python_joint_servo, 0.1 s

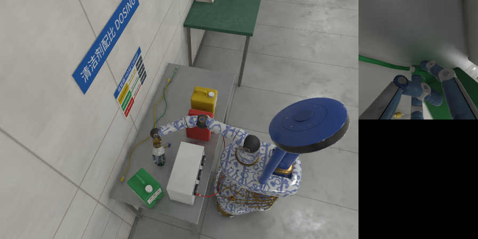R joints 20 88 77 53 -50 76 -84, 634 178 838, -18 47 -87, -30 81 50, 23, tips 0 29 102, 14 4 150, -14 3 150. Torso joints 535. Base. Camera 176 776 2559, 21 -48 -85, -95 -29 -8
arm.servo_j([0.347, 1.534, 1.349, 0.930, -0.879, 1.333, -1.466])
arm.gripper.move(0.023)
arm.move_thumb(0.000, 0.029, 0.102)
arm.move_index(0.014, 0.004, 0.150)
arm.move_middle(-0.014, 0.003, 0.150)
torso.move(0.535)
base.move(0.000, 0.000, 0.000)

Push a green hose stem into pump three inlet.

arm.servo_j([0.366, 1.485, 1.370, 0.952, -0.837, 1.358, -1.431])
arm.gripper.move(0.008)
arm.move_thumb(0.000, 0.028, 0.103)
arm.move_index(-0.002, 0.001, 0.144)
arm.move_middle(0.001, 0.000, 0.143)
